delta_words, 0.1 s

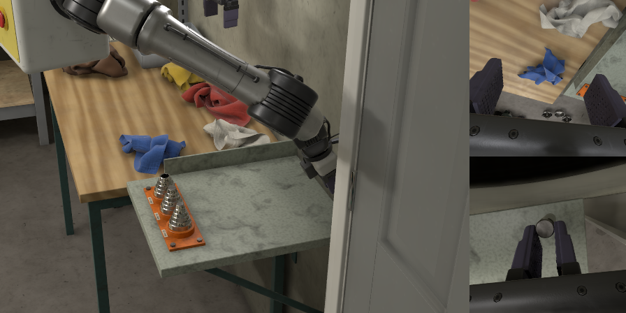R 237 950 1535, 43 89 15, 33 0 -94, 18. L -33 728 2023, 0 100 0, 51 0 -86, 94. Camera 1057, 0 50 87, 100 -1 0

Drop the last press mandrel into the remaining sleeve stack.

R left 44 up 11 away 8 tipaway 0 close 9 L right 0
